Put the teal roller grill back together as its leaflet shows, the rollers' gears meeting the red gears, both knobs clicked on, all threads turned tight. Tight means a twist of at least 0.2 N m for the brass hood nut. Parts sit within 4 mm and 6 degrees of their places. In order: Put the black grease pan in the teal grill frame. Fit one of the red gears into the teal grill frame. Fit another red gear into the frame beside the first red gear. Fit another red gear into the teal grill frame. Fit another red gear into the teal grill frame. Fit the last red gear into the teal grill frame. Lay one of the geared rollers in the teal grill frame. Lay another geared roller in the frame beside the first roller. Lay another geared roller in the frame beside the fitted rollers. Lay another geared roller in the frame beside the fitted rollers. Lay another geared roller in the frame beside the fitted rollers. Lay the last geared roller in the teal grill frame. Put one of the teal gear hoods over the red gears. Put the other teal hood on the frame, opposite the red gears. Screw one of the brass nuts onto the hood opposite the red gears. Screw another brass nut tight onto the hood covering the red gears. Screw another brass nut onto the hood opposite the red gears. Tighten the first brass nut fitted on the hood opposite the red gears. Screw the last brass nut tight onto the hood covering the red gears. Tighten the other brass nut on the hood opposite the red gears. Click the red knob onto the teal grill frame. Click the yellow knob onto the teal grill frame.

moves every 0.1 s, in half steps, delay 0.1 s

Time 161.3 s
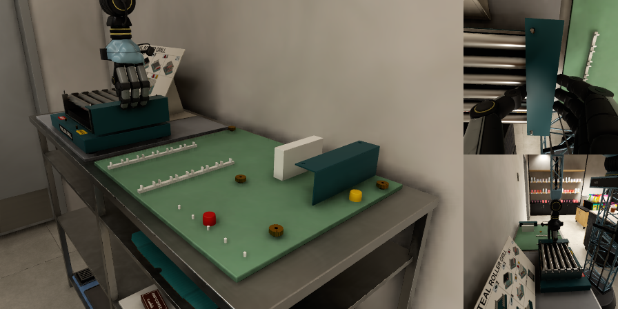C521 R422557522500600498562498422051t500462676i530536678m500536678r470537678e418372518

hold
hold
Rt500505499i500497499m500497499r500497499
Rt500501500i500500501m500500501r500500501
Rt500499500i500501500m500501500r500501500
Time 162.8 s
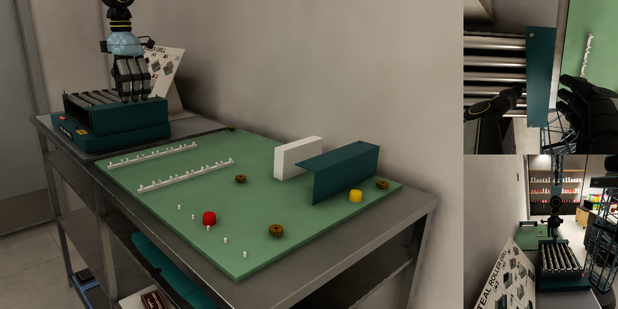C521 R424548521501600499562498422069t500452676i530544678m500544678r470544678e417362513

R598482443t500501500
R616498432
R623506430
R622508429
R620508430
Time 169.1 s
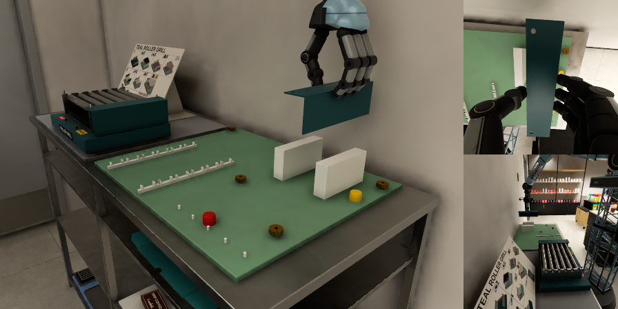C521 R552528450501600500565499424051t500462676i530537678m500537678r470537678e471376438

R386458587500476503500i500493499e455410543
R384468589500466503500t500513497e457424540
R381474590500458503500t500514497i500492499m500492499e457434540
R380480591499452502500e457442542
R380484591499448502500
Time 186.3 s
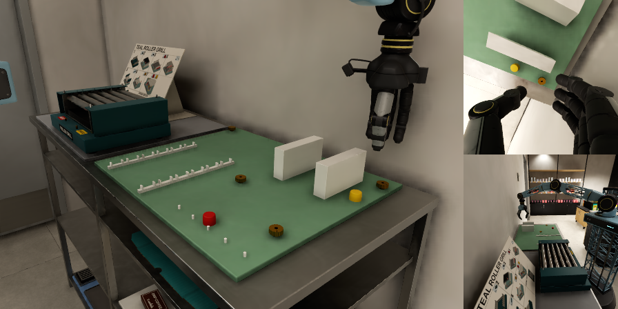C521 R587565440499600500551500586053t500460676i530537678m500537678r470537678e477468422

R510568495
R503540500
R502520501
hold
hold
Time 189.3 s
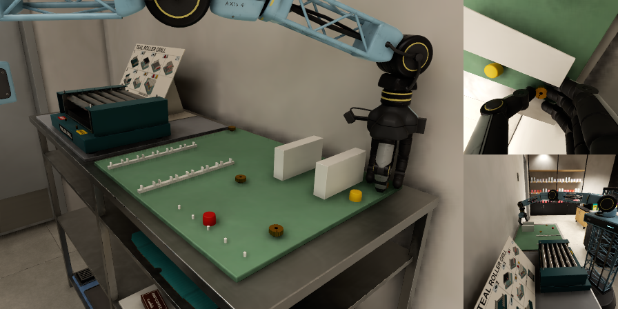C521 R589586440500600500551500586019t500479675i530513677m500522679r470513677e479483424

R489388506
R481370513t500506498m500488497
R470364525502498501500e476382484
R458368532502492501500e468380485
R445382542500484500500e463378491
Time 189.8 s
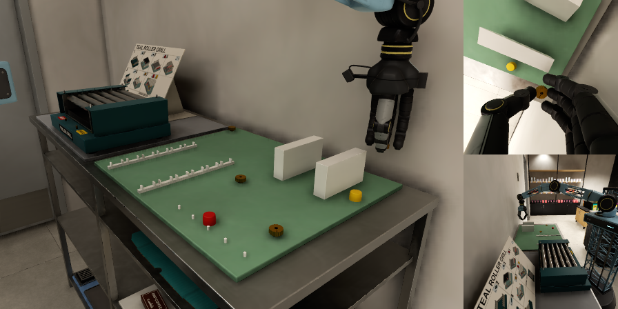C521 R585556444501600500550499587019t500480675i530512677m500522680r470513677e473454421

R435394549499476502500
R423408563500466503500
R412416569500458503500
R403428577500452503500
R396438582500448503500
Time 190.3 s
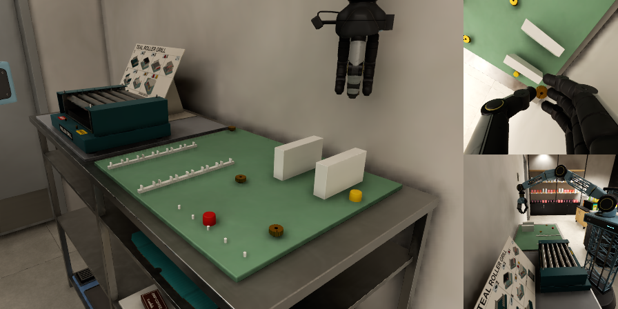C521 R566531458501600500524500597019t500480675i530512677m500522680r470513677e459425422

R395450586500444503500i500499500m500487496r500499500
R392458586500442503500e448430502
R391466588502438501500e451440502
R388472588502436501500e454448504
R388476591500432503500e458456508
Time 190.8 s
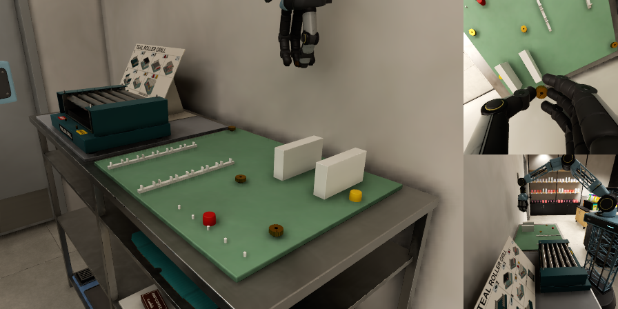C521 R538520480501600500473500596019t500480675i530511676m500522680r470512676e445406423

R387480592499430502500e462462509
R388484591499430502500
R387488589500428503500
R388488591500426503500
R388492591500426503500
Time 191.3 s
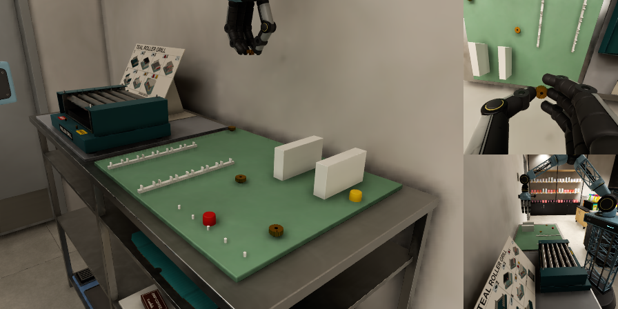C521 R509516503501600500421501562019t500480675i530511676m500522680r470512676e436398427

R388494591502426501500e488490516
R387496589502426501500e495496517
R388498588500426503500
R388500591500426503500
R387502592500426503500
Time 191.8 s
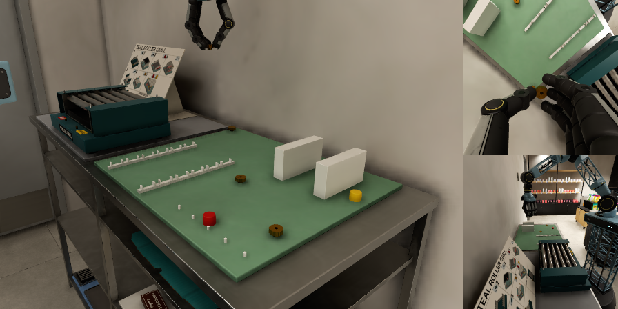C521 R480514526500600500400500499019t500480675i530511676m500522680r470512676e434396433

R387502589500428500500
R387504589500430500500e520526541
R385506591502430501500e527536545
R391508591500432503500e523536555
R391508590501434501500m500487495e513532567
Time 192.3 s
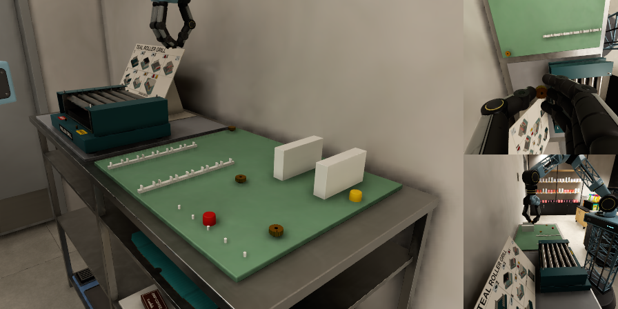C521 R451515550500600500421500439019t500480675i530511676m500522680r470512676e437402446

R385510591502438501500e508534576
R385514588502440501500e502536582
R389518589502444501500e500540588
R389522589500446500500e495544594
R389530586500450500500e489548597
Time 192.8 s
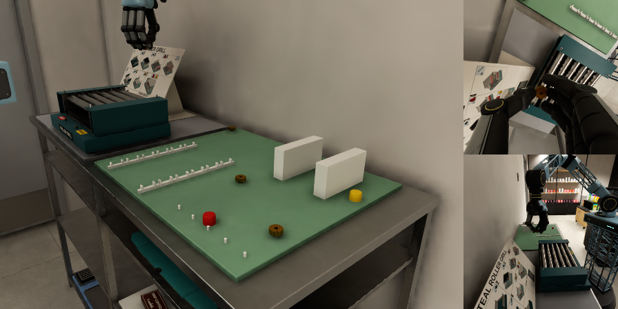C521 R422519573500600500464499407018t500479675i530511676m500521679r470512676e438412468

R393538585503454500500e483552597
R403556577503460500500
R414572568502468501500
R435584552502478501500
R458588535503486500500
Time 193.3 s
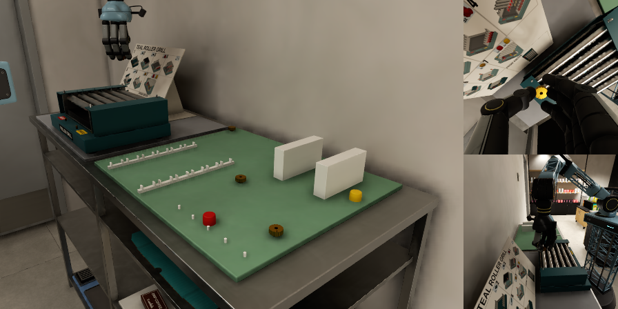C521 R396533593500600499500499400018t500479675i530511676m500521679r470512676e433427492

R480576517503494500500e501544535
R492558506e506534521
R500536500
R501516498
R501504498
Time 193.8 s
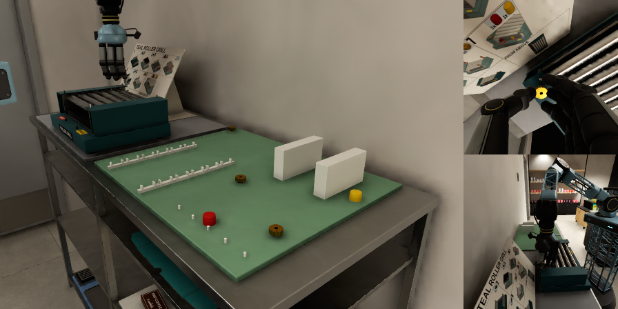C521 R392548596500600500504500400018t500479675i530511676m500521679r470512676e433434498

hold
hold
R500500500
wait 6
R503500500
R507502501
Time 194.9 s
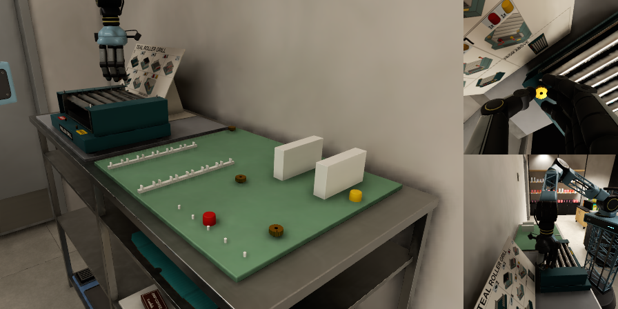C521 R392549596500600500504500400018t500479675i530511676m500521679r470512676e433434497

R517504502
R524508503498500499500
R521510503
R513514501
R506516500
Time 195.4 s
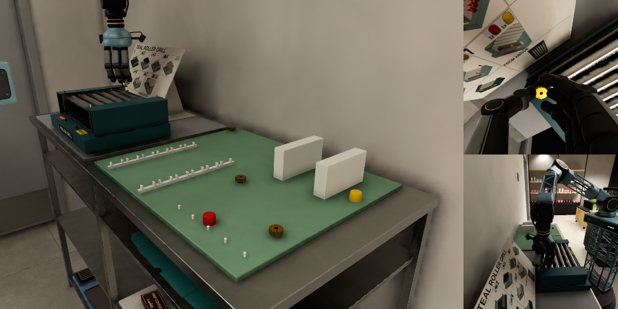C521 R396551597500600500504500400018t500479675i530511676m500521679r470512676e434436498

R501516498
R500514500
hold
R501504498
hold
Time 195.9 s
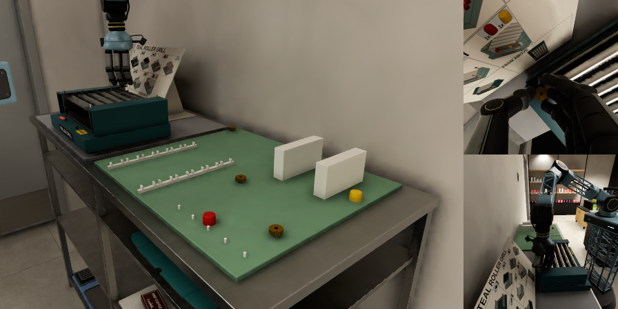C521 R396553597500600500504500400018t500479675i530511676m500521679r470512676e434437498

hold
hold
R501502498
R501500498
R501494498
R500486500
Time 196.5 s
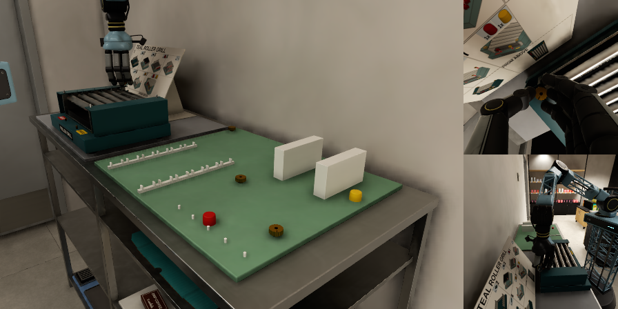C521 R396553597500600500504500400018t500479675i530511676m500521679r470512676e434437498

R496480499
R490478499
R486484498
R484492500
R487498499
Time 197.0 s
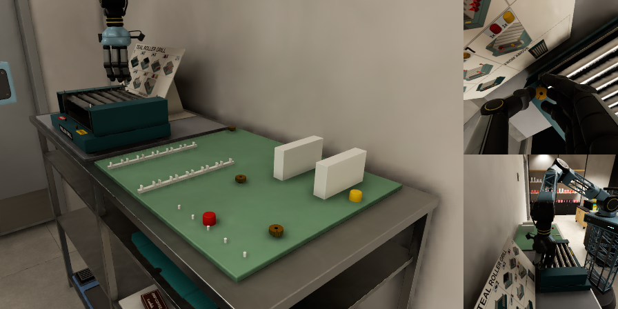C521 R395549597501600500504500400019t500479675i530511676m500521679r470512676e433434498

R492498501
hold
hold
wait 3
R501500498500498497500
R503502500497498492500
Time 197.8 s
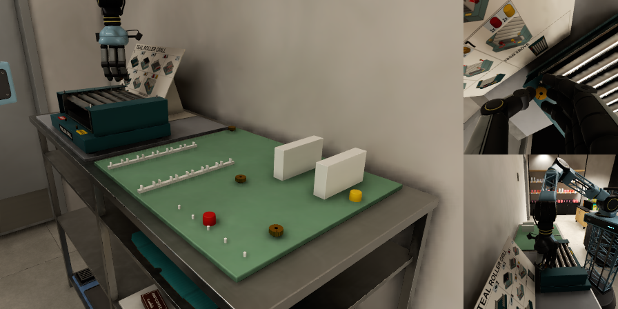C521 R393549597501600500504500400019t500479675i530511676m500521679r470512676e432434498

R504508501493500481500
R505510504493500472500e452490540
R502512504494500473500e457494534
R503512503496500483500
R506514500
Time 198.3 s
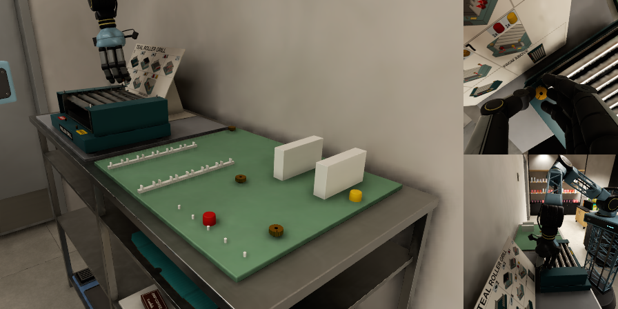C521 R394551597518598495504494400019t500479675i530511676m500521679r470512676e424433505

R503514500500500497500
R501514498
R500514500
hold
Rt500506499m500487496
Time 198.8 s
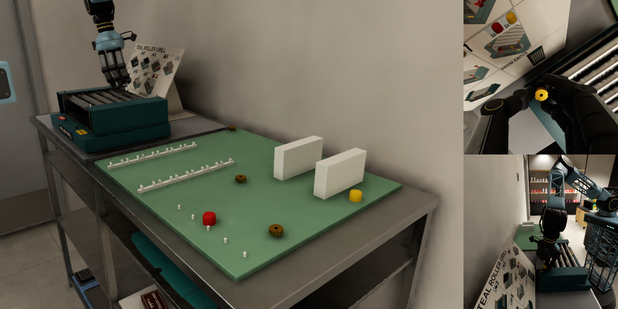C521 R394553597520598494504493400018t500479675i530511676m500521679r470511676e423433506

hold
hold
R503506500
R502500501
R502492501
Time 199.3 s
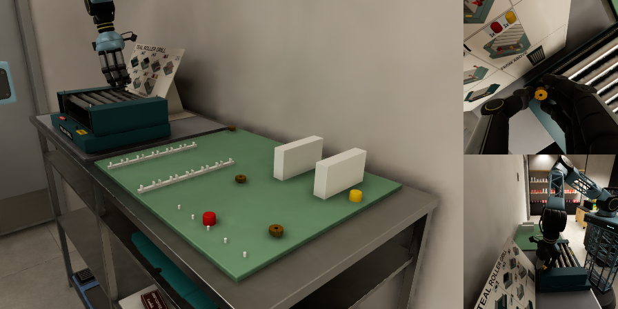C521 R395553597519598494504493400019t500478676i530511676m500520679r470511676e423434506

R500486500502500501500
R496484499501502511500
R493490499501502520500
R493498499500502527500
R493502499500500530500
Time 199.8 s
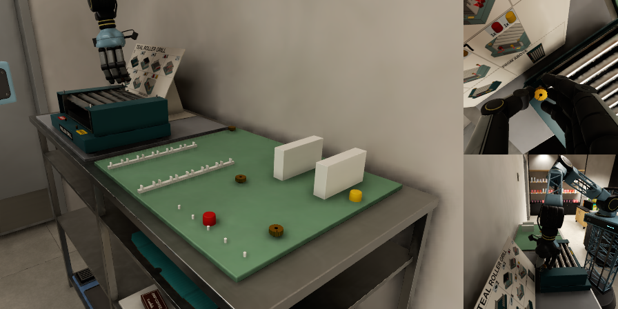C521 R393551597511599495503494400019t500478676i530511676m500520679r470512676e428435503

R493502499500500521500
R497502500501500511500
R496500502500500506500
hold
hold
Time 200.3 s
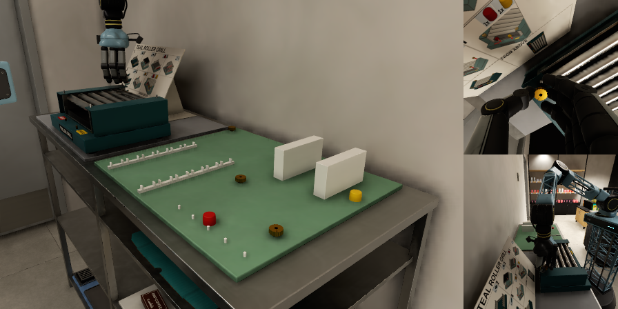C521 R392551597497600495504495400019t500478676i530511676m500520679r470512676e433438501

hold
hold
R504500498
R507500498
R515500498
R520502499
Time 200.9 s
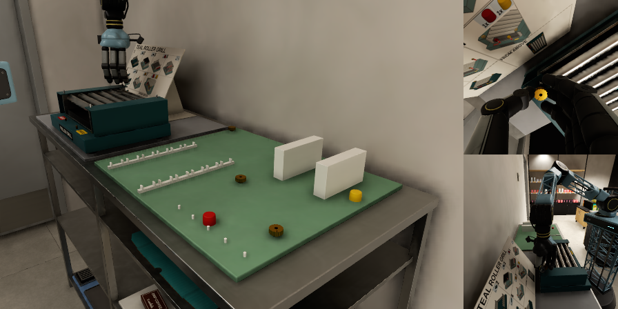C521 R393551597497600495504495400019t500478676i530511676m500520679r470512676e433438500

R518502497
R510504498t500508497m500489496
R503504500
R500508500
R500510500
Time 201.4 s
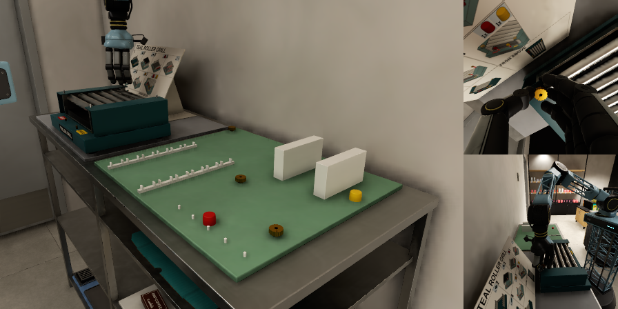C521 R396552597497600495504495400019t500478676i530511676m500520679r470512676e434439500

R500510500
R500508500
R500506500
Rt500508498m500487496r500499500
hold
